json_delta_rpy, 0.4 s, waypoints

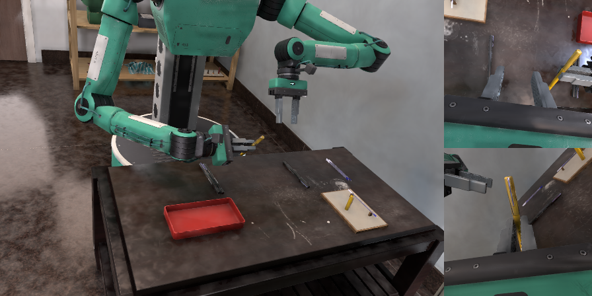R 478 45 113, 5 100 -6, 80 -7 -60, 9. L 460 162 187, 48 -7 -87, -6 -100 5, 42. Base. Camera 1274 -465 641, -76 40 -51, 37 91 17

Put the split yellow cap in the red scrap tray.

{"right": {"position": {"x": -5.7, "y": -6.7, "z": -0.2}, "rotation": {"roll": 3.1, "pitch": 8.2, "yaw": -6.4}, "grip": 0.00}, "left": {"position": {"x": 9.1, "y": -97.8, "z": -12.0}, "rotation": {"roll": 1.0, "pitch": -13.1, "yaw": -4.8}}, "base": {"forward": 0.0, "left": -0.4, "turn_left": 0.0}}
